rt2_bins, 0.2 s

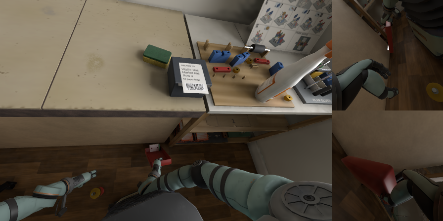R 331 -164 237, -2 -51 -86, 92 -35 18, 0, tips 12 30 103, 17 43 104, 4 42 102. L 380 217 270, -3 7 -100, -38 92 8, 35, tips 12 -15 104, 18 -63 105, 4 -63 105. Base. Head -22 36. Camera 317 -32 1057, 38 -30 -88, -33 -93 18

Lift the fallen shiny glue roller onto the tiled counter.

0 128 128 128 128 128 128 255 128 128 128 128 128 128 128 128 128 112 134 118 138 132 154 143 128 128 128 128 128 128 128 128 128 128 128 128 128 128
